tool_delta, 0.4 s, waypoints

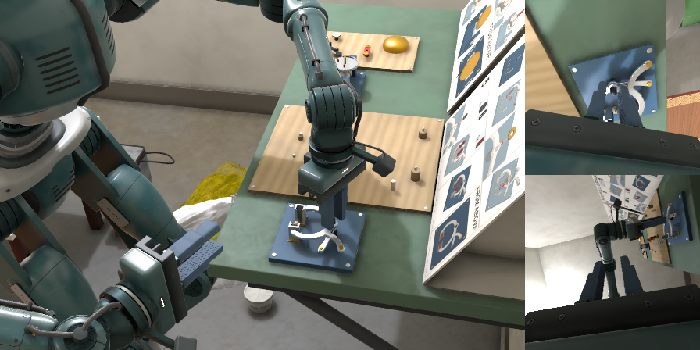R -116 647 662, 64 -1 77, 0 100 1, 25. L 52 812 869, 0 100 -1, -68 -1 -73, 19. Base. Camera 1641, -5 64 77, 100 8 0

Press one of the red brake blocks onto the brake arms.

R500500500 L481478477500500490511 B500500500
